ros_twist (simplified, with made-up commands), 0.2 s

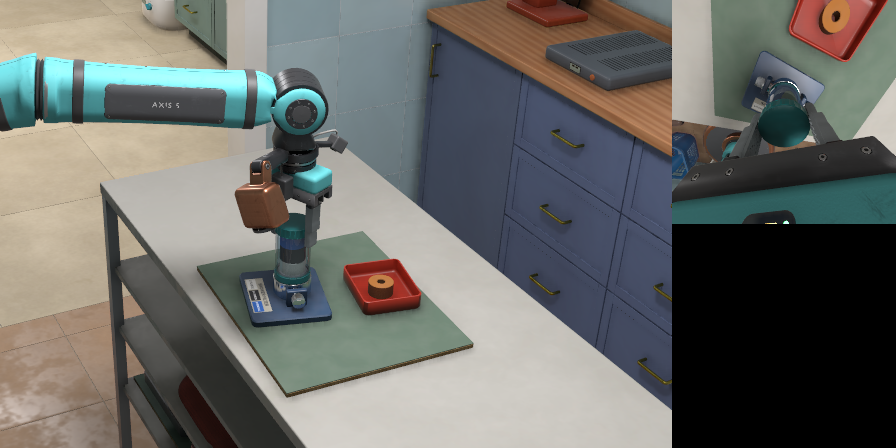R 742 15 135, 0 0 -100, 71 -71 0, 57. Camera 537 -1515 1024, 15 86 -49, 99 -15 4

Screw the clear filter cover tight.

twist: {linear: {x: 0.005, y: 0.001, z: 0.000}, angular: {x: 0.00, y: 0.00, z: -0.01}}
gripper: {position: 0.085}
